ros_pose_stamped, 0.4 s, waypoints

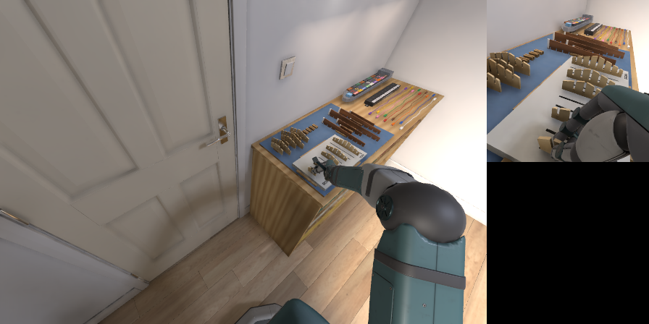R 591 458 878, -4 53 -85, 100 3 -3, 0, tips 15 39 125, 22 54 126, 4 54 125. Base. Head 52 49. Camera -12 234 1562, 41 52 -75, 78 -62 0
pose: {position: {x: 0.5913, y: 0.4580, z: 0.8782}, orientation: {x: -0.673, y: -0.686, z: -0.180, w: 0.209}}
gripper: {position: 0.0000}
thumb: {thumb_x: 0.0154, thumb_y: 0.0394, thumb_z: 0.1249}
index: {index_x: 0.0217, index_y: 0.0541, index_z: 0.1257}
middle: {middle_x: 0.0039, middle_y: 0.0543, middle_z: 0.1247}
base: {forward: 0.0000, left: 0.0000, turn_left: 0.000}
head: {pan: 0.900, tilt: 0.849}

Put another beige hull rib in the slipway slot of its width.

pose: {position: {x: 0.5918, y: 0.4571, z: 0.8718}, orientation: {x: -0.674, y: -0.686, z: -0.180, w: 0.209}}
gripper: {position: 0.0005}
thumb: {thumb_x: 0.0151, thumb_y: 0.0479, thumb_z: 0.1222}
index: {index_x: 0.0211, index_y: 0.0494, index_z: 0.1240}
middle: {middle_x: 0.0041, middle_y: 0.0512, middle_z: 0.1235}
